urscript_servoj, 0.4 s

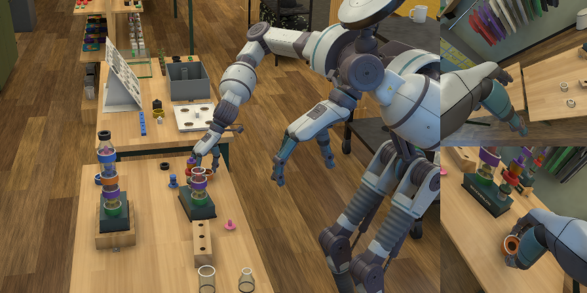R joints 59 85 -67 125 32 -39 57, 537 -393 32, 0 0 -100, 99 16 0, 51, tips 21 21 153, 33 93 154, 9 92 154. L joints 102 75 -44 110 77 -89 30, 662 458 502, 1 0 -100, -100 0 -1, 119, tips 22 14 152, 30 -130 154, 6 -130 154. Torso joints 450. Base. Camera 1311 1374 1123, -38 -81 -45, -90 43 -1
servoj([1.0272, 1.4905, -1.1621, 2.1866, 0.5603, -0.6781, 0.9896]) # right
rq_move(147) # right
set_thumb([0.021, 0.021, 0.153]) # right
set_index([0.033, 0.093, 0.154]) # right
set_middle([0.009, 0.092, 0.154]) # right
servoj([1.7789, 1.3117, -0.7761, 1.9162, 1.3483, -1.5561, 0.5163]) # left
rq_move(0) # left
set_thumb([0.022, 0.014, 0.152]) # left
set_index([0.030, -0.130, 0.154]) # left
set_middle([0.006, -0.130, 0.154]) # left
set_torso([0.450])
set_base([0.000, 0.000, 0.0000])

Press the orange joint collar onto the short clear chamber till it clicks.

servoj([1.0812, 1.5494, -1.0967, 2.2549, 0.7168, -0.7385, 0.9081]) # right
rq_move(178) # right
set_thumb([0.022, 0.033, 0.151]) # right
set_index([0.033, 0.086, 0.153]) # right
set_middle([0.009, 0.086, 0.152]) # right
set_base([0.000, 0.000, -0.0002])
